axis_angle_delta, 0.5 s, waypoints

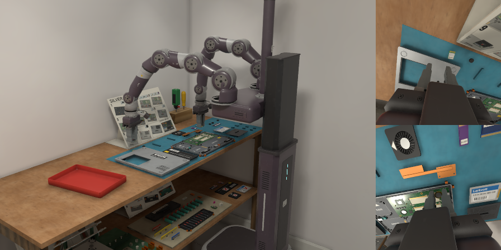R 414 -120 68, -1 -1 -100, -1 -100 1, 19. L 521 352 91, 1 0 -100, 15 -99 0, 34. Base. Camera -928 1764 785, 58 -76 -30, -80 -61 0

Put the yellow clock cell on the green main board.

right position: -6.2 11.9 -0.1; rotation: 0.67 0.74 0.01 0.2; gripper: 1.7
left position: 0.0 0.0 0.0
base: 0.0 0.0 0.0
